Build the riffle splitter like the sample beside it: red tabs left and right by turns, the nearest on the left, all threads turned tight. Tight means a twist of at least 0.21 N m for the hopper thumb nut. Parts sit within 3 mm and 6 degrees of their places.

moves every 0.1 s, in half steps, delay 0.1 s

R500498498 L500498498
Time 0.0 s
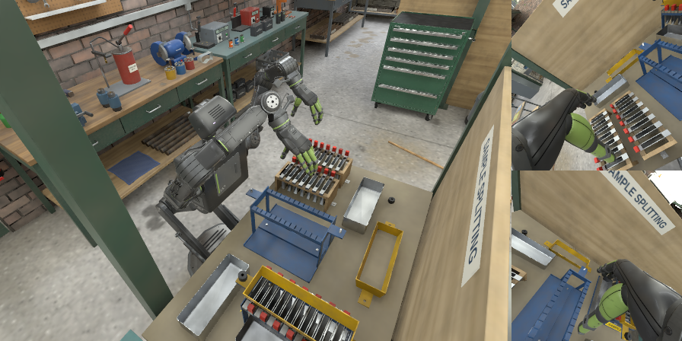C542 R532654428500600501581500441096t515488623i521606624m504606625r487607622l472604602e453637402 L548663511501600500419501559096t515512623i521394624m504394625r487393622l472396602e507653588

R500496498 L500496498
R500488498e500490500 L500488498e500490500
R498478498e500478500 L498476498e500478500
R498468498e500466498 L498466498e500468502
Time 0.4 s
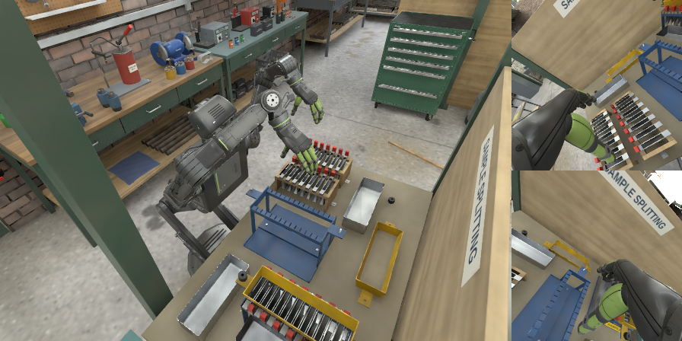C542 R532652428500600501581500441096t515488623i521606624m504606625r487607622l472604602e453636402 L548661511501600500419501559096t515512623i521394624m504394625r487393622l472396602e507652587

R499460496e500460500 L499460496e502462502
R499452496e501456504 L499452496e500456498
R500448498e501458508 L500446498e497454496
R500452500e503460506 L500450498e500458498
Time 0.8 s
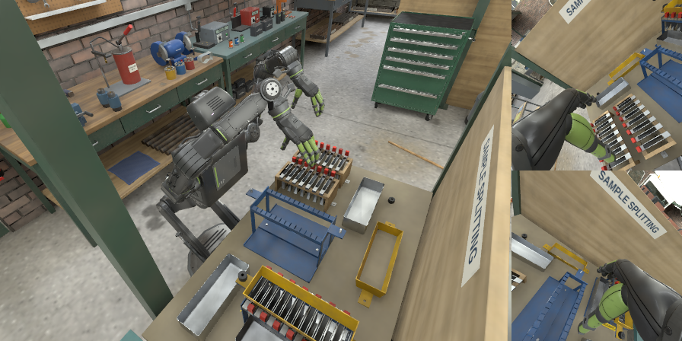C542 R532643427500600501581500441096t515488623i521606624m504606625r487607622l472604602e453627402 L548652511501600500419501559096t515512623i521394624m504394625r487393622l472396602e507644587

R498458498e502460502 L498458498e500460500
R497462496e500460498 L498462498e500464502
R497460496e500460500 L500460498e500462502
R500458498e500460502 L500458498e500460500
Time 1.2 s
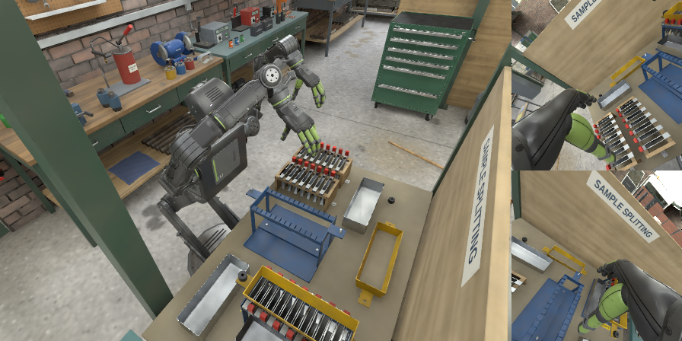C542 R532634428500600501581500441096t515488623i521606624m504606625r487607622l472604602e453618403 L548643511501600500419501559096t515512623i521394624m504394625r487393622l472396602e506634587

R500460498e500460502 L498460498e500462500
R498462498e500462500 L498462498e502464502
R498460498e500460500 L498460498e502462500
R498458498e502460500 L497456496e500458500
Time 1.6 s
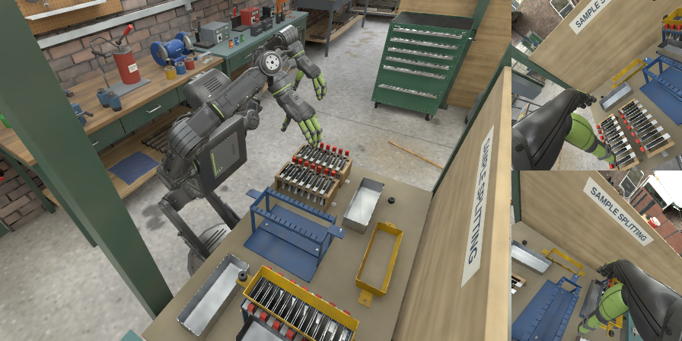C542 R532625428500600501581500441096t515488623i521606624m504606625r487607622l472604602e453610403 L548634511501600500419501559096t515512623i521394624m504394625r487393622l472396602e506626587

R498458498e502458500 L497456496e500458500
R498458498e500458500 L500458498e502460502
R499456496e500458502 L500456498e502460502
R500460498e500460500 L498458498e500460502
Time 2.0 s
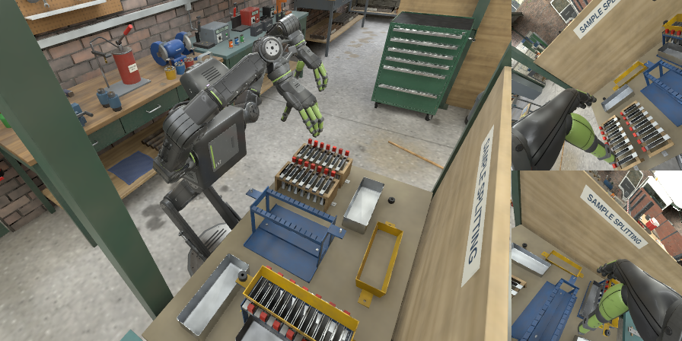C542 R532616428500600501581500441096t515488623i521606624m504606625r487607622l472604602e453600403 L548625511501600500419501559096t515512623i521394624m504394625r487393622l472396602e506616587

R498458498e500458500 L498458498e500460502
R496456499e500458500 L498456498e500460502
R496456499e500458500 L498456498e500460500
R498464498e500460498 L496464499e501464504
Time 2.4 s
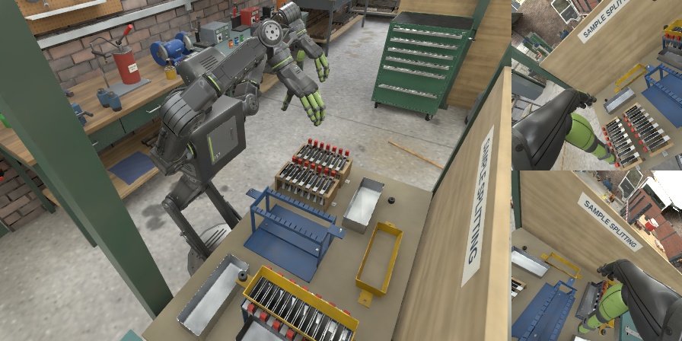C542 R532606428500600501581500441096t515488623i521606624m504606625r487607622l472604602e453591403 L548615511501600500419501559096t515512623i521394624m504394625r487393622l472396602e507607587

R498474498e499464494 L496472499e503470506
R498484498e501478496 L498482498e503482504
hold
hold
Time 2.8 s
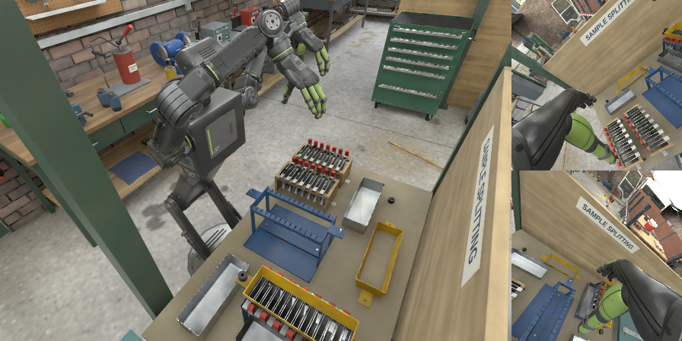C542 R532602427500600501581500441096t515488623i521606624m504606625r487607622l472604602e453584402 L548611511501600500419501559096t515512623i521394624m504394625r487393622l472396602e507600588

L496496501
hold
hold
B499501498
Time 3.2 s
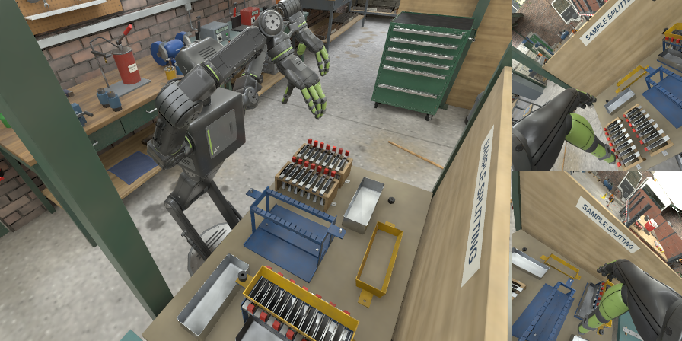C542 R532602427500600501581500441096t515488623i521606624m504606625r487607622l472604602e453584402 L548611511501600500419501559096t515512623i521394624m504394625r487393622l472396602e507601588

B497506488
B493514472
B488521455
B485527444
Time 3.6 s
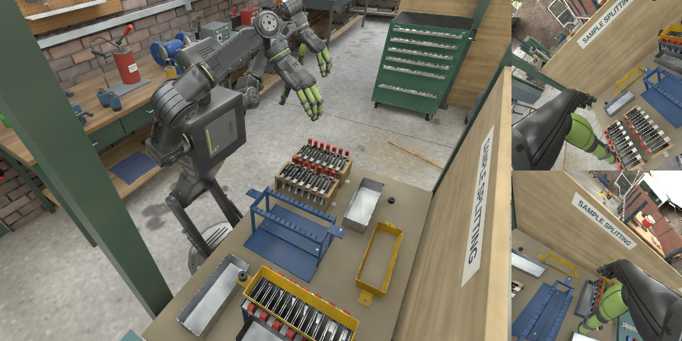C542 R529602425500600501577500437096t515488623i521606624m504606625r487607622l472604602e450584405 L549610508501600500422500563096t515512623i521394624m504394625r487393622l472396602e511601588

B484531437
B484532436
B485529441
B487524451
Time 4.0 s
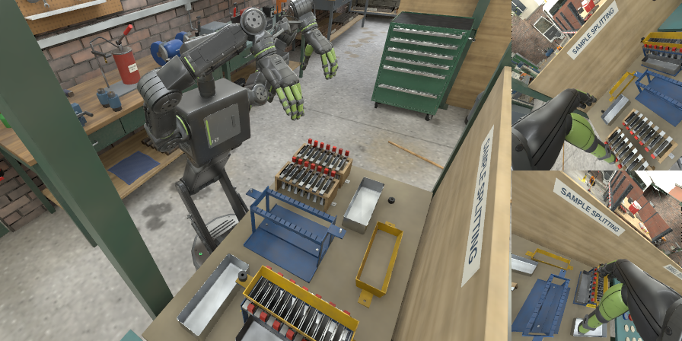C542 R518601428500600500564500423096t515488623i521606624m504606625r487607622l472604602e437584420 L554610505501600499436501577096t515512623i521394624m504394625r487393622l472396602e531601589

B491517464
B495508481
B499498494
B499485496
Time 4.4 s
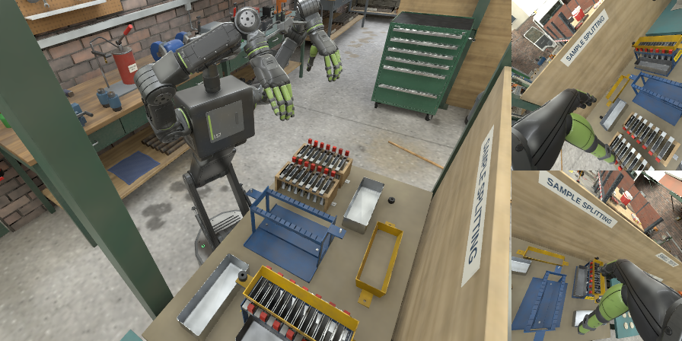C542 R513601428500600500557500418096t515488623i521606624m504606625r487607622l472604602e430584429 L556611502500600499443501582096t515512623i521394624m504394625r487393622l472396602e543600587

B498471490
B496459483
B495451479
B494445477
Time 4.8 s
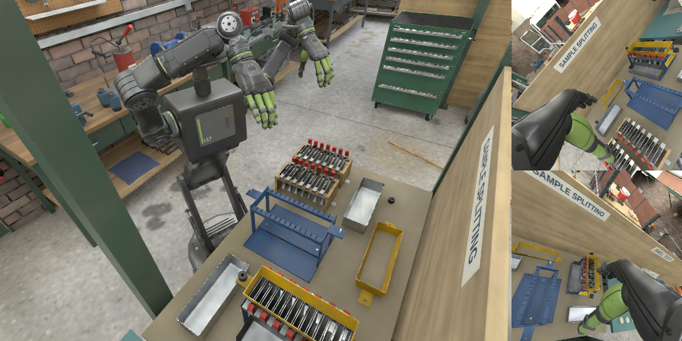C542 R498602418500600500554500416096t515488623i521606624m504606625r487607622l472604602e417584424 L544611490500600500446500584096t515512623i521394624m504394625r487393622l472396602e535599578

B493443476
B493445477
B495451479
B496459483
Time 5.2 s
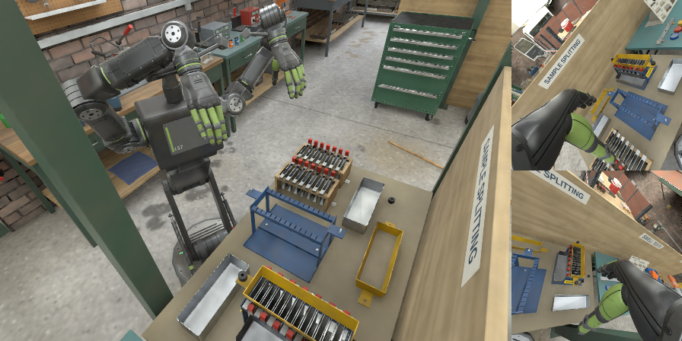C542 R468602403501600501547500412096t515488623i521606624m504606625r487607622l472604602e390584416 L518610471501600500452501588096t515512623i521394624m504394625r487393622l472396602e518600561

B497470487
B498483493
hold
hold
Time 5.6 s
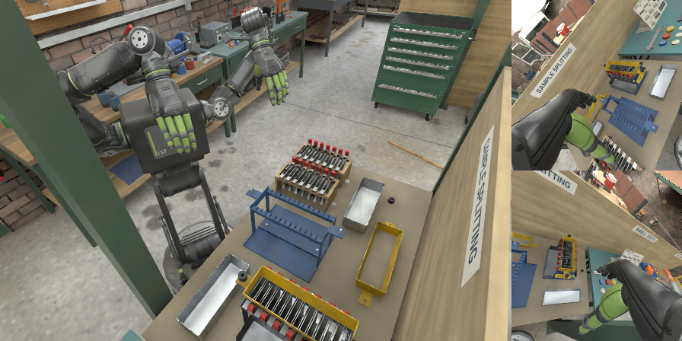C542 R454602397501600501544500410096t515488623i521606624m504606625r487607622l472604602e374584412 L506610463501600500455501589096t515512623i521394624m504394625r487393622l472396602e508601551

hold
hold
hold
hold
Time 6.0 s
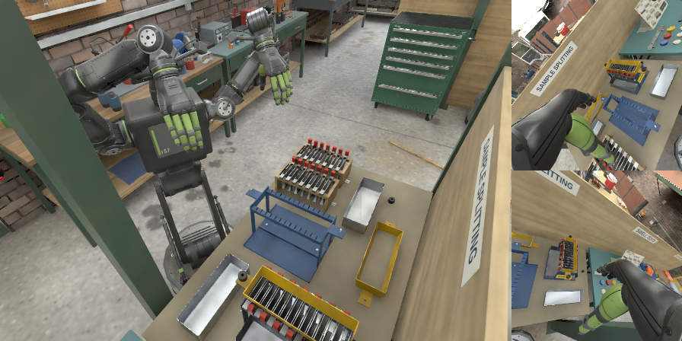C542 R457602398500600500545500411096t515488623i521606624m504606625r487607622l472604602e374584412 L510611465500600499455501589096t515512623i521394624m504394625r487393622l472396602e508601551

R492498500
L500498502i498500500m500512501r500507501l500501500
Li496500500m500543488r500533498l502518507
Li495500500m501559464r502562474l505549500
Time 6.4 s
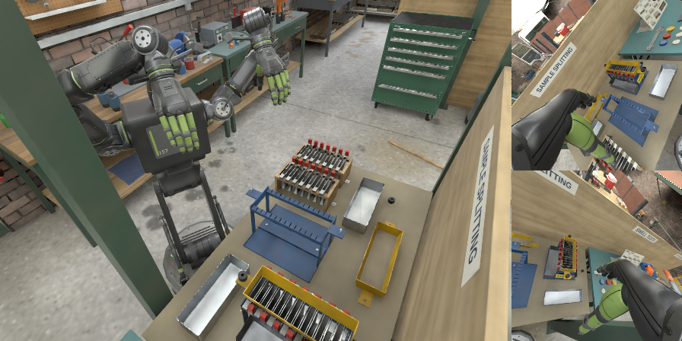C542 R455602398501600501545500411096t515488623i521606624m504606625r487607622l472604602e374584412 L508610464501600500455501589096t515512623i520394624m504400626r487397622l472397603e508601551

Lm502546454r502556453l507563475
Li498500500m502522464r503533451l505546453
Lm501505484r502508471l503518460
Lm501502493l500501479
